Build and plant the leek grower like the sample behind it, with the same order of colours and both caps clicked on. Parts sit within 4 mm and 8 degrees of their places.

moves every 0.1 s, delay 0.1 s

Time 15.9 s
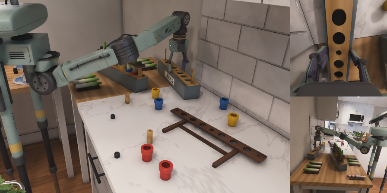C526 R542604553500600500404500473068e481565490

R494474480
R490477463500501500494
R487484452500503500500
R486491449501506501500e484489449
R486496448502509501500
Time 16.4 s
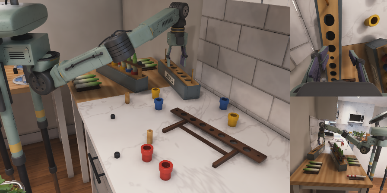C526 R538593537501600500403501476062e477559478

R486498448503510501500
R485499449503511501500
R485500449503511501500
R485501448503511501500
R486502449503511501500
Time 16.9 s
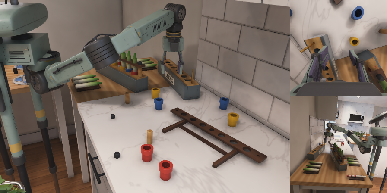C526 R530592509501600506400501495062e465557451

R486502450503511501500
R486503449503510501500
R486503450503510501500
R486503450502511500500
R486502449502511500500
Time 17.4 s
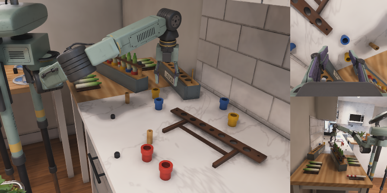C526 R522594481502599512401500515062e449559430

R486503448503511500500
R486503449503511500500
R486504449503510499500e467506481
R486504449503510499500
R486504449503511499500
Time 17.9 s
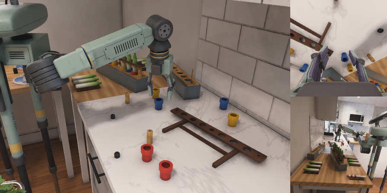C526 R515596454507598516406501535062e431563417

R487503450503511499500
R487504449503511499500
R486504448502511499500
R486504448502511498500
R487504449503511498500
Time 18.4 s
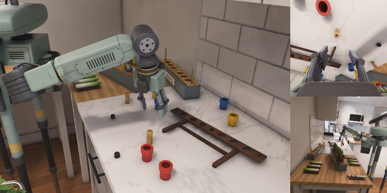C526 R507598426513597520415500553062e416568410

R487505449503511498500
R489506454502509498500
R491505461501508498500
R493504469501507499500
R495504478501505499500
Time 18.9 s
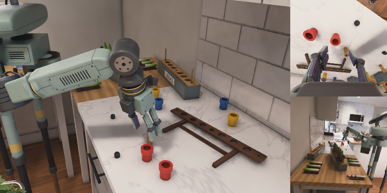C526 R501600402520595522426500567062e407573407

R498503489
R499501496
hold
hold
R502510502
R504519504500500500489
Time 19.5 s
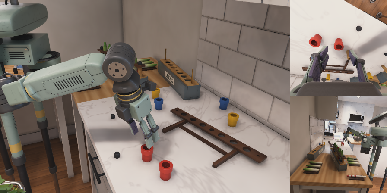C526 R500601397522595522428500570062e405574407

R505523505
R504520505500500500484
R503516503
R502511502
R501506501
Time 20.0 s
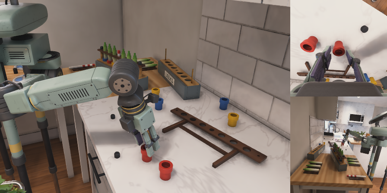C526 R502612399521595522428500570045e405579405

hold
hold
R500500501500500500489
hold
R501500500
hold
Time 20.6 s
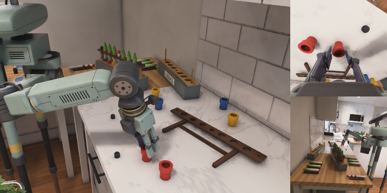C526 R502613400521595522428500570038e405580405

R500500500500500500494
hold
hold
hold
R500492500
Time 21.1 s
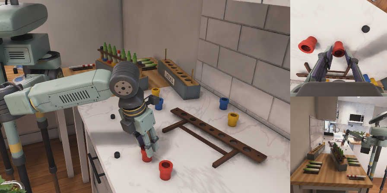C526 R503613400521595522428500570037e405580405

R500483502
R500473510500499500500
R500468519501497499500
R501467531501495499500
R502471540502494499500e502484505
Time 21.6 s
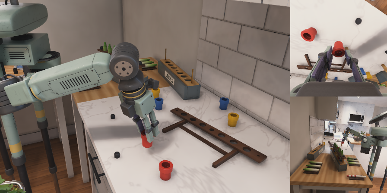C526 R503600405522595523426501568037e406575406

R504476547502493498500
R505481550502493498500
R506486550503493499500
R507488553503493499500
R507490553502493499500
